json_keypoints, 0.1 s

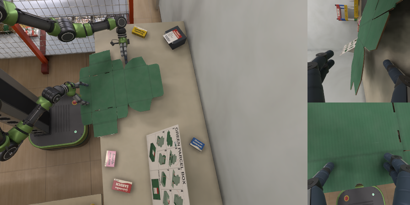R 364 -14 802, 67 -8 -74, -5 -100 6, 113, tips 0 -66 145, 12 64 147, -12 64 147. L 638 180 877, 2 -100 -9, 8 9 -99, 112, tips 0 65 145, 12 -63 147, -12 -63 147. Base. Camera 623 -535 2103, 12 30 -95, 99 -14 8
{"right": {"points": [284.1, -4.8, 891.2, 367.4, 52.0, 798.3, 360.9, -80.2, 806.2], "thumb": [0.0, -65.7, 145.2], "index": [11.5, 63.7, 146.6], "middle": [-11.5, 64.3, 146.7]}, "left": {"points": [636.4, 299.6, 887.6, 643.7, 185.8, 811.8, 632.6, 174.3, 942.6], "thumb": [0.0, 65.3, 145.2], "index": [11.5, -63.5, 147.0], "middle": [-11.5, -63.5, 147.0]}, "base": [0.0, 0.0, 0.000]}

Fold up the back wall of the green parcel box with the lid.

{"right": {"points": [284.0, -4.9, 890.8, 367.1, 51.3, 797.6, 360.8, -80.1, 806.0], "thumb": [0.0, -64.7, 146.2], "middle": [-11.5, 64.0, 146.8]}, "left": {"points": [635.7, 254.6, 887.7, 643.2, 140.8, 811.8, 632.0, 129.3, 942.9], "thumb": [0.0, 66.0, 145.3], "index": [11.5, -63.8, 146.9], "middle": [-11.5, -63.8, 146.9]}, "base": [-0.1, 0.1, 0.000]}
